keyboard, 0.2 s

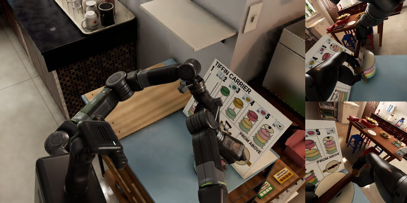R 279 888 594, 14 96 26, 88 0 -47, 20, tips 14 29 124, 24 63 125, 6 65 126, -10 42 56, -22 42 51. L 199 890 714, -13 96 -26, -89 0 47, 21, tips 15 -28 124, 24 -64 125, 6 -64 125, -10 -43 56, -22 -42 51. Base. Camera 1088, 1 73 69, 100 -1 0

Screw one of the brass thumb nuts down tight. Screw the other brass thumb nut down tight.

R> q3 z3 thumb 0 -2 0 index 0 1 0 middle 0 2 0 L> q3 z2 thumb 0 2 0 index 0 -2 0 middle 0 -2 0
